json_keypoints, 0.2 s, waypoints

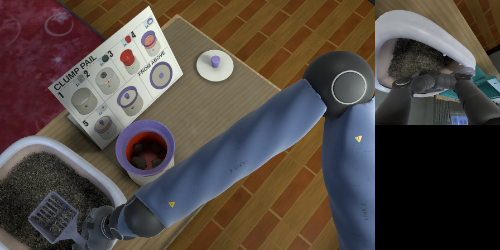R 706 115 180, 36 44 -82, -73 68 5, 0, tips 0 -2 164, 15 -26 116, -15 32 178. Base. Camera 444 -28 1173, 30 -26 -92, -65 -76 0
{"arm": {"points": [662.9, 62.1, 279.4, 713.0, 108.1, 180.0, 698.4, 121.7, 180.9], "thumb": [0.0, -2.0, 164.1], "index": [15.2, -26.2, 116.0], "middle": [-15.2, 32.3, 178.3]}, "base": [0.0, 0.0, 0.000]}

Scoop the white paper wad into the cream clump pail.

{"arm": {"points": [662.8, 61.9, 279.5, 713.0, 108.0, 180.2, 698.3, 121.6, 181.1], "thumb": [0.0, 2.8, 162.0], "index": [15.2, -26.4, 115.9], "middle": [-15.2, 16.5, 173.2]}}
